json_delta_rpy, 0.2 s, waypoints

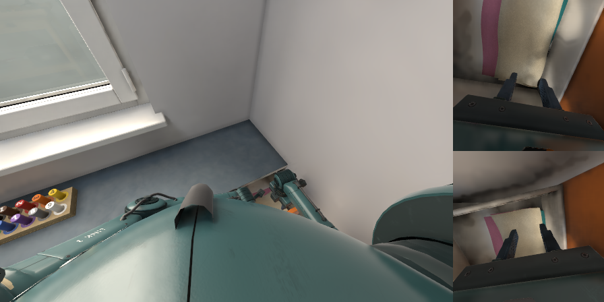R 339 -292 661, -7 -15 -99, -94 -31 11, 45. L 287 -128 661, -7 -14 -99, -94 -32 11, 46. Base. Head -8 52. Camera 104 -11 1397, 61 -9 -79, -14 -99 0

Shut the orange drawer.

{"right": {"position": {"x": 4.7, "y": 1.7, "z": 23.3}, "rotation": {"roll": 1.2, "pitch": -3.2, "yaw": 0.0}}, "left": {"position": {"x": 5.4, "y": 2.9, "z": 22.7}, "rotation": {"roll": 1.0, "pitch": -3.2, "yaw": 0.0}}}
